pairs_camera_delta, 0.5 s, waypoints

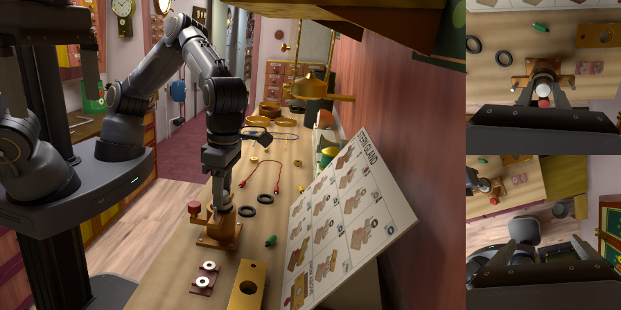R -243 -79 433, -5 92 38, -36 34 -87, 110. L -24 90 685, -4 92 38, -33 35 -88, 37. Base. Camera 453, 4 -92 -38

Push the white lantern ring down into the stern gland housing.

R: position x=+0 y=+0 z=+0 | L: position x=-1 y=+15 z=+8 | base forward=+0 left=+0 turn_left=+0.0
